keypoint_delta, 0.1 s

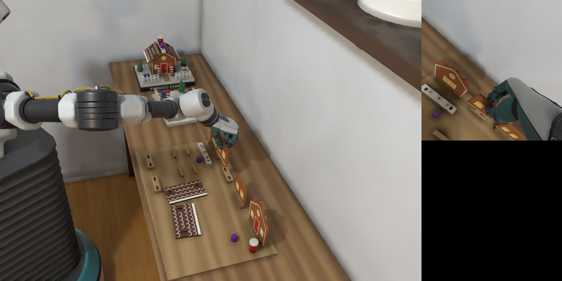R 68 820 1057, 0 100 0, 92 0 40, 1, tips 15 39 125, 24 55 125, 7 54 126, -10 42 56, -22 42 51. Base. Camera 955, 2 60 80, 100 -3 0

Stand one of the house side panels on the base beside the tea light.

R470478520504499499494499500t501516494i499493497m499492496r500500499l501499501 B500500500
